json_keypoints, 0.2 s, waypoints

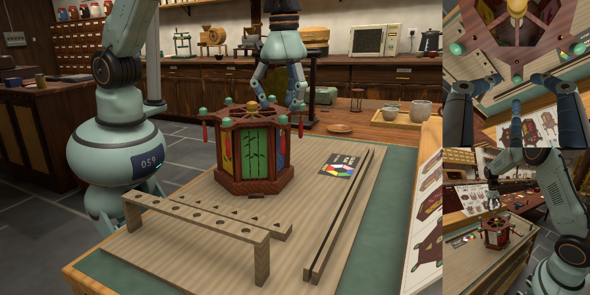R 538 -24 1053, -1 -1 -100, 86 51 -1, 56, tips 0 -36 146, 31 18 147, -31 18 146. Base. Camera 802 -658 1212, -53 77 -36, 84 54 -6
{"arm": {"points": [539.2, -23.0, 1173.4, 505.5, -43.6, 1053.9, 571.2, -4.9, 1053.0], "thumb": [0.0, -36.3, 146.1], "index": [31.1, 18.0, 146.5], "middle": [-31.1, 18.4, 146.4]}, "base": [0.0, 0.0, 0.000]}

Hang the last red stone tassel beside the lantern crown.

{"arm": {"points": [528.3, -44.5, 1203.1, 492.8, -65.9, 1083.7, 561.7, -25.5, 1082.6], "thumb": [0.0, -38.2, 146.0], "index": [33.1, 19.2, 146.4], "middle": [-33.0, 19.2, 146.3]}}
